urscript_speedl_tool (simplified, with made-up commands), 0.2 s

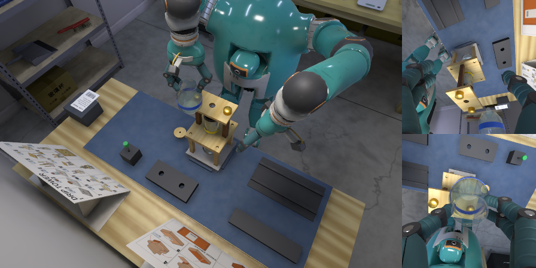R -47 493 464, -1 100 -1, -96 -1 29, 41, tips 0 -30 145, 12 29 146, -12 29 147. L 134 551 332, -14 97 21, -83 0 -56, 100, tips 0 59 146, 12 -58 147, -12 -58 147. Base. Camera 943, -2 85 53, 100 3 0

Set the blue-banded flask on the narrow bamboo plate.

right: speedl(in_tool([-0.149, -0.145, -0.012, 0.00, -0.03, 0.04]), a=5)
right: rq_move(200)
right: set_thumb([0.000, 0.000, 0.000])
right: set_index([0.000, 0.000, 0.000])
right: set_middle([0.000, 0.000, 0.000])
left: speedl(in_tool([0.000, 0.000, 0.000, 0.00, 0.00, 0.00]), a=5)
left: rq_move(53)
left: set_thumb([0.000, 0.000, 0.000])
left: set_index([0.000, 0.000, 0.000])
left: set_middle([0.000, 0.000, 0.000])
set_base([0.000, 0.000, 0.00])
